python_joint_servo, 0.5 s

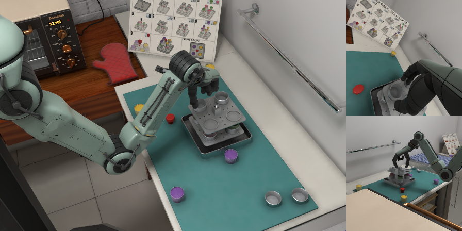R joints -21 22 118 17 -105 -19, 551 263 978, 0 0 -100, 64 77 0, 57, tips 19 18 148, 31 94 150, 8 94 150, -13 50 74. Torso joints 623. Camera 385 -657 1866, 5 69 -72, 99 -13 -6
arm.servo_j([-0.369, 0.375, 2.059, 0.303, -1.839, -0.335])
arm.gripper.move(0.057)
arm.move_thumb(0.019, 0.018, 0.148)
arm.move_index(0.031, 0.094, 0.150)
arm.move_middle(0.008, 0.094, 0.150)
arm.move_ring(-0.013, 0.050, 0.074)
torso.move(0.623)

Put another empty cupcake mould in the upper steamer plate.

arm.servo_j([-0.140, 0.414, 2.005, 0.409, -1.863, -0.446])
arm.gripper.move(0.054)
arm.move_thumb(0.019, 0.019, 0.148)
arm.move_index(0.031, 0.093, 0.150)
arm.move_middle(0.008, 0.093, 0.150)
arm.move_ring(-0.013, 0.048, 0.080)
